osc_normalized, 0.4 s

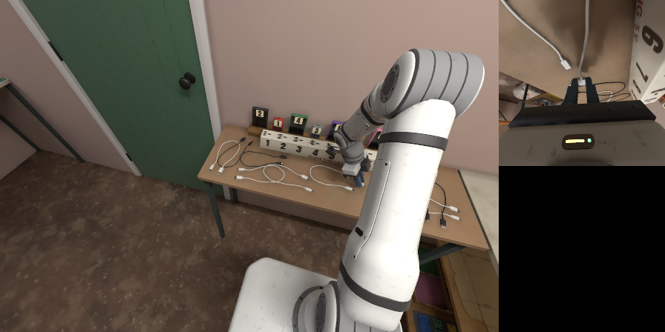R 551 -97 43, -7 -50 -86, 94 -33 11, 14. Base. Camera -4 173 705, 59 18 -78, 30 -95 0

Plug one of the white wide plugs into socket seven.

[0.063, -0.044, 0.179, 0.214, -0.390, -0.220, 0.86, 0.000, 0.000, 0.000]
